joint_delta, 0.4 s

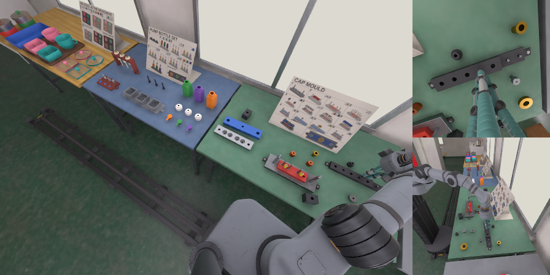R joints 19 3 83 37 -17 64 -72, 707 -251 71, 9 -3 -100, 54 -84 8, 7. Torso joints 874. Base. Head 40 60. Camera -9 211 891, 38 32 -87, 64 -77 0

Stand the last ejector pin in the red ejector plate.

R467528356732534392538498 B500500500
